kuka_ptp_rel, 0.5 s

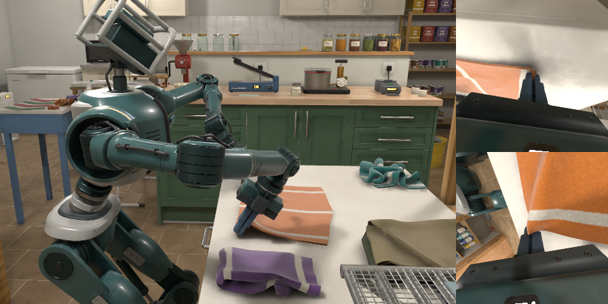R joints 96 39 -107 97 -61 95 -36, 370 -179 826, -52 -1 -85, 85 1 -52, 3. L joints 110 58 -123 143 53 -66 -96, 378 184 828, 48 -9 -87, 18 98 0, 4. Torso joints 277. Base. Camera 392 -1148 1312, -5 96 -28, 100 5 0

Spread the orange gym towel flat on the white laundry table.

R: PTP_REL {A1 -0.23, A2 1.08, A3 -0.22, A4 1.69, A5 0.05, A6 -0.16, A7 0.64}
R: GRIP(2.1)
L: PTP_REL {A1 -0.22, A2 0.28, A3 -0.21, A4 0.07, A5 -0.44, A6 0.10, A7 -0.06}
L: GRIP(0.9)
